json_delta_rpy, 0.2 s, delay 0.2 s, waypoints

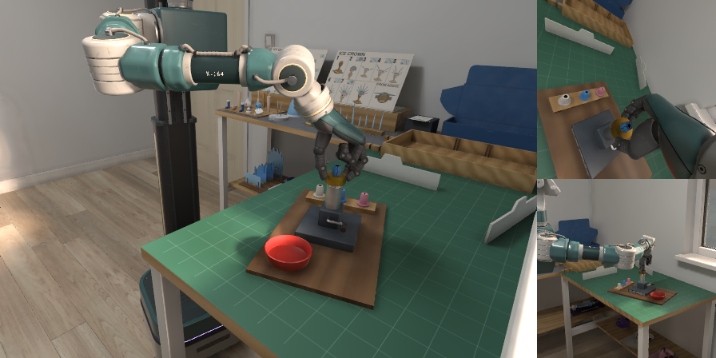R 633 101 944, 0 1 -100, 34 94 1, 34, tips 16 24 124, 24 73 125, 6 72 125, -10 43 56, -22 42 51. Camera 1063 -342 1179, -77 51 -39, 54 84 4

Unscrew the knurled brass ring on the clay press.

{"arm": {"position": {"x": 0.0, "y": -0.3, "z": 0.0}, "rotation": {"roll": 0.6, "pitch": -0.6, "yaw": 33.1}, "grip": 0.20, "thumb": {"thumb_x": -1.7, "thumb_y": 13.0, "thumb_z": -3.0}, "index": {"index_x": -1.2, "index_y": -8.6, "index_z": -1.7}, "middle": {"middle_x": 0.0, "middle_y": -7.4, "middle_z": -2.6}, "ring": {"ring_x": -0.2, "ring_y": -0.2, "ring_z": 0.1}, "little": {"little_x": 0.5, "little_y": -0.4, "little_z": 0.4}}}
